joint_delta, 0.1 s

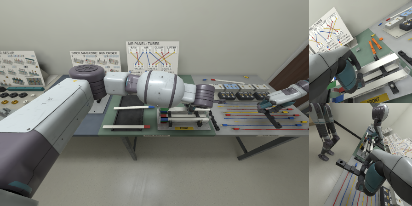R joints 92 86 -77 85 127 -83 -94, 546 -614 973, -1 0 -100, 4 100 0, 4, tips 25 40 133, 27 73 134, 9 56 79. L joints 103 9 -96 108 42 -95 105, 603 -204 930, 0 -1 -100, -100 -8 0, 4, tips 24 -39 134, 27 -72 135, 9 -56 78. Torso joints 476. Base. Head 0 48. Camera 197 0 1436, 67 0 -74, 0 -100 0

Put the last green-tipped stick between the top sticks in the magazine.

R500500500500500500500496t501505498i501494497m500499501 L486497492493486500510496t501491496i501505498m500500500 B500500500 E500500
